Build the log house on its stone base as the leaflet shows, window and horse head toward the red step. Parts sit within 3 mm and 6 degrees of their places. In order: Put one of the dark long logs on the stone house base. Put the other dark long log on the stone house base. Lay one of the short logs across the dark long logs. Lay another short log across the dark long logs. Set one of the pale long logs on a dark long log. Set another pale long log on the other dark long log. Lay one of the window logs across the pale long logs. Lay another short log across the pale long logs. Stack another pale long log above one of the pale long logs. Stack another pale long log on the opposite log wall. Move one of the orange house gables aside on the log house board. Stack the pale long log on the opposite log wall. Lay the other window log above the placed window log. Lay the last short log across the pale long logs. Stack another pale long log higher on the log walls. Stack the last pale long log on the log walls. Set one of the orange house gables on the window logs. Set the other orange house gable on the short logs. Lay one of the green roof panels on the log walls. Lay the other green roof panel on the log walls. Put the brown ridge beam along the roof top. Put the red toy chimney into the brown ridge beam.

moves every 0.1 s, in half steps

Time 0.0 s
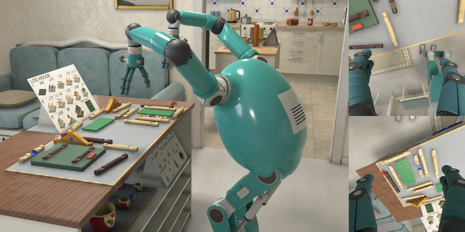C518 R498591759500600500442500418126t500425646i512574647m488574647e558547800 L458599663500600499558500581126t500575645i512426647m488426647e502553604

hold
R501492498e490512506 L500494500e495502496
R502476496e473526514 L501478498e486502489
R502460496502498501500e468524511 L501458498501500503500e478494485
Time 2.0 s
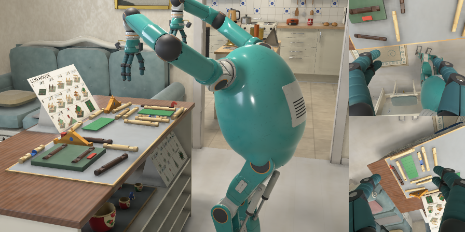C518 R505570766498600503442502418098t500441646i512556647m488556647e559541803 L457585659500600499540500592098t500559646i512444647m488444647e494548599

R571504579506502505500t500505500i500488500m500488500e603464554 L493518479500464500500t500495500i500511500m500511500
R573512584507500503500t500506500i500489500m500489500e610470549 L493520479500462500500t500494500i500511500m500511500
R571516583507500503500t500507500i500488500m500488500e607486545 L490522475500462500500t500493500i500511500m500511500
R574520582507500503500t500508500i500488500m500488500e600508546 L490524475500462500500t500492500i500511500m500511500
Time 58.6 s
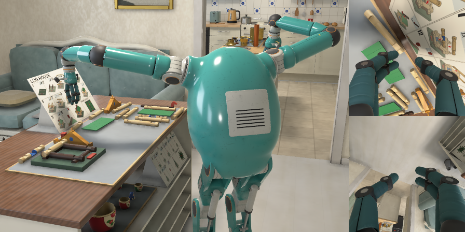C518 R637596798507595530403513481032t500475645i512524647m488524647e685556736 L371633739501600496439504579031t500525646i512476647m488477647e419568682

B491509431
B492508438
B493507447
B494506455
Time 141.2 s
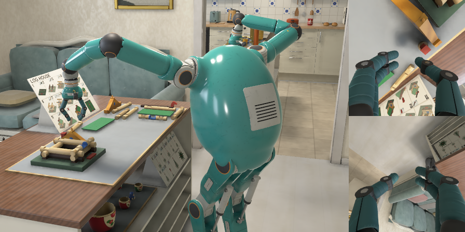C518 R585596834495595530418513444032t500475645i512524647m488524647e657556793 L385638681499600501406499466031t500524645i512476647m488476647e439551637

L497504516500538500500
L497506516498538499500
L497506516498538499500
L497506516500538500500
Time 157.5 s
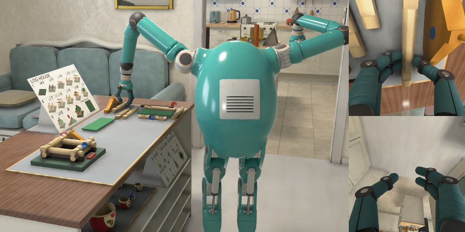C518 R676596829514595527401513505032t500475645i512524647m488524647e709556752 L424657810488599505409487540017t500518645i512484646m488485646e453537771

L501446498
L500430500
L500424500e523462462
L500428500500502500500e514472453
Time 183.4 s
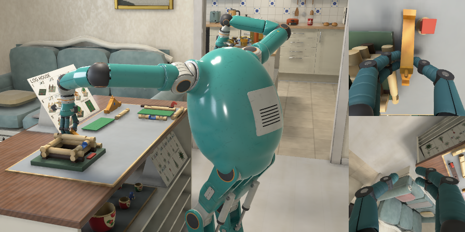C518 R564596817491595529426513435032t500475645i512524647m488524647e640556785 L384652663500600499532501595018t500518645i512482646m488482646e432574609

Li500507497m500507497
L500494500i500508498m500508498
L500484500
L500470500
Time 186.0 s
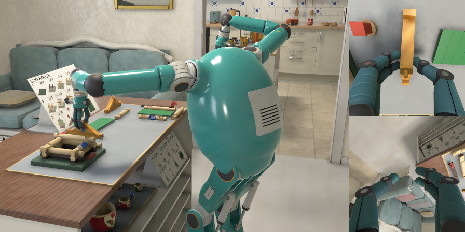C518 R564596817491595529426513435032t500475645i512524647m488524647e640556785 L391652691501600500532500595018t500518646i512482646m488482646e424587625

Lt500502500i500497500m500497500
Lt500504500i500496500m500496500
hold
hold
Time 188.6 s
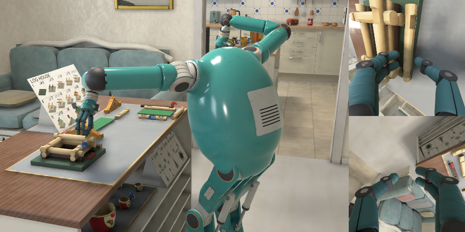C518 R564596817491595529426513435032t500475645i512524647m488524647e640556785 L401647655485583446522556580030t500524646i512477647m488477647e427580617

hold
hold
L497508496
L495518493
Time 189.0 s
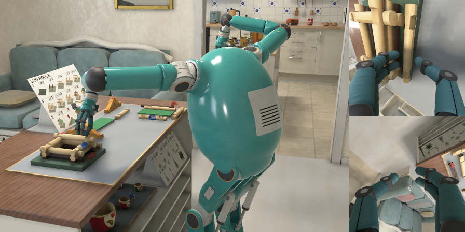C518 R564596817491595529426513435032t500475645i512524647m488524647e640556785 L400648655485583446522556580030t500524646i512477647m488477647e427580617

L493526488
L494532486
L494528486
L495522487
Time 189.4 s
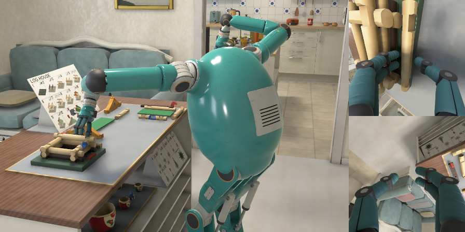C518 R564596817491595529426513434032t500475645i512524647m488524647e640556785 L399654652485583446522556580030t500524646i512477647m488477647e428581616

L496514489
L498510495
hold
hold
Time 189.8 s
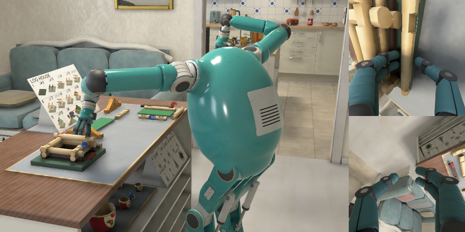C518 R564596817491595529426513435032t500475645i512524647m488524647e640556785 L399656651485583446522556580030t500524646i512477647m488477647e428582615

hold
Lt500494500i500505500m500505500
hold
Li500505500m500505500
Lt500494500i500505500m500505500
Lt500497499i500501499m500502499
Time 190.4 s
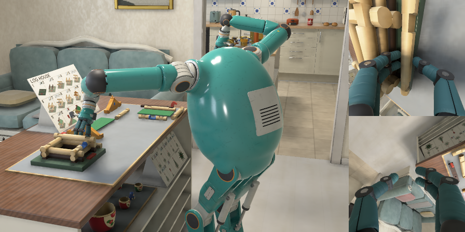C518 R564596817491595529426513435032t500475645i512524647m488524647e640556785 L399656651485583446522556580021t500519646i512481647m488481647e428582615

Lt500494497i500504498m500505498
Lt500490496i500507497m500508497
Lt500489495i500509497
Lt500489496m500508497
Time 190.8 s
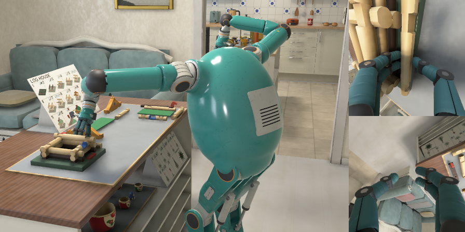C518 R564596817491595529426513435032t500475645i512524647m488524647e640556785 L399656651485583446522556580019t500518645i512482646m488482647e428582615

hold
hold
L501494503
L502486505
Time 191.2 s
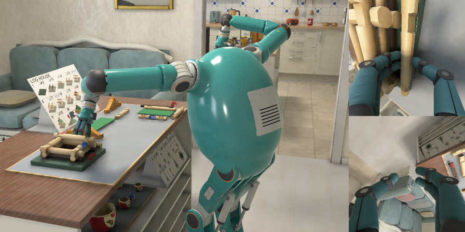C518 R564596817491595529426513435032t500475645i512524647m488524647e640556785 L399655651485583446522556580018t500517645i512482646m488482646e428581615

L502480505
L503476508
L504470511
L504470511
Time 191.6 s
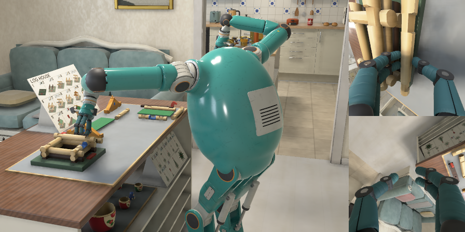C518 R564596817491595529426513435032t500475645i512524647m488524647e640556785 L399650653485583446522556580018t500517645i512482646m488482646e428580615

L501480507
hold
hold
hold
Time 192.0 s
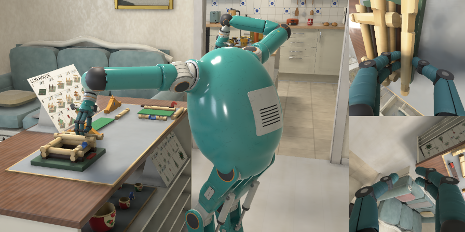C518 R564596817491595529426513435032t500475645i512524647m488524647e640556785 L399648653485583446522556580018t500517645i512482646m488482646e428579616

L500486500
L501470498503500499500
L499454493505500498500
L495450487511500496500
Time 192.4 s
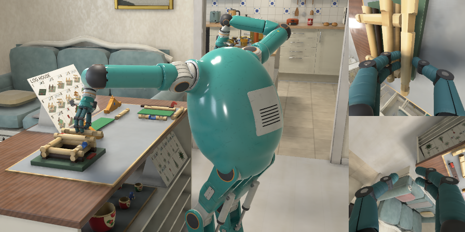C518 R564596817491595529426513434032t500475645i512524647m488524647e640556785 L399642653485584448522554581018t500517645i512482646m488482646e429576614

L491458473521500493500
L488472461529500490500
L486482455534502490500
L486488455535502488500
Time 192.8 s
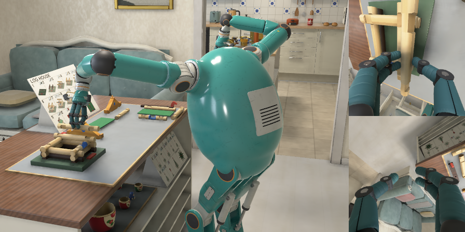C518 R564596817491595529426513434032t500475645i512524647m488524647e640556785 L397636646491593465526536590018t500517645i512482646m488482646e438560604

L486490455535500488500
L483492456537500489500
L483496456536500491500e540466477
L484498455534500490500
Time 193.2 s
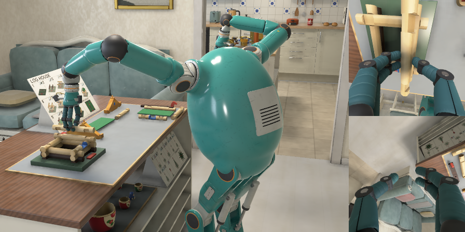C518 R564596817491595529426513434032t500475645i512524647m488524647e640556785 L394634637499600491528509596018t500517645i512482646m488482646e448548598

L484500455534502490500
L484500455534502490500
L486502455534500490500
L485504457536500491500
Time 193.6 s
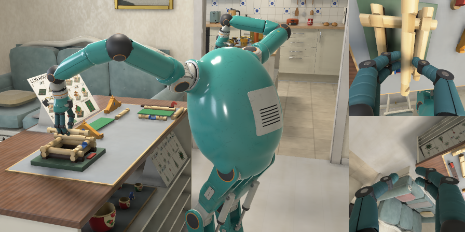C518 R564596817491595529426513434032t500475645i512524647m488524647e640556785 L391634628507598517528482594018t500517645i512482646m488482646e452547595

L486506455536502491500
L485506457534502490500
L485506462531500491500
L489508468526500492500
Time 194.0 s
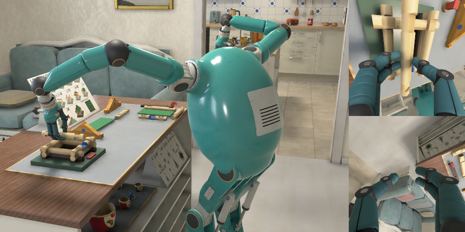C518 R564596817491595529426513434032t500475645i512524647m488524647e640556785 L388635619514590541526457587018t500517645i512482646m488482646e449553595

L493510477518502495500
L494508484512502497500
L497506492
L499502497
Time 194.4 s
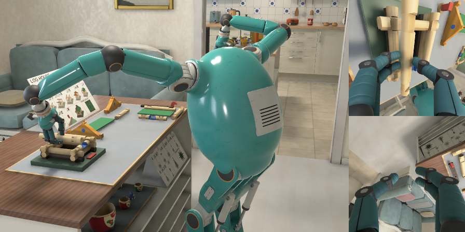C518 R564596817491595529426513435032t500475645i512524647m488524647e640556785 L387637615516585550525448581018t500517645i512482646m488482646e445557597

hold
hold
L501510498499498502500
L504522497499496502500
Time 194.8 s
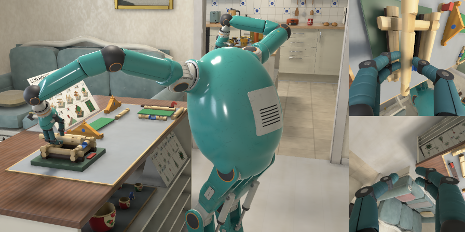C518 R564596817491595529426513435032t500475645i512524647m488524647e640556785 L387637615516586549525448582018t500517645i512482646m488482646e445557596

L504524497499498502500
L501522498499498502500
L500518500
L500514500
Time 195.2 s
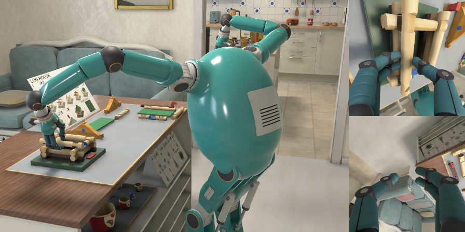C518 R564596817491595529426513434032t500475645i512524647m488524647e640556785 L387642615514586549524449582018t500517645i512482646m488482646e445558597

L500510500
L500508500
hold
hold
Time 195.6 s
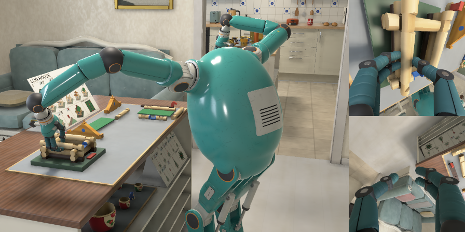C518 R564596817491595529426513435032t500475645i512524647m488524647e640556785 L387644615514586549524449582018t500517645i512482646m488482646e444558597

hold
Lt500495499i500504499m500504499
Lt500500499i500501500m500501500
Lt500501500i500498500m500498500
Lt500503500i500497500m500497500
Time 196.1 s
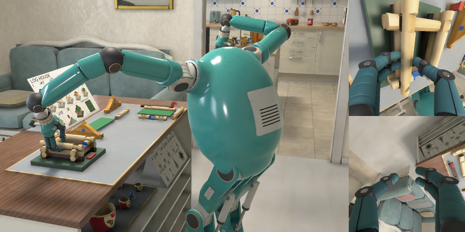C518 R564596817491595529426513435032t500475645i512524647m488524647e640556785 L387644615514586549524449582021t500519645i512481646m488481647e444558597

Lt500503500i500496500m500496500
Lt500507500i500495500m500495500
hold
Lt500504500
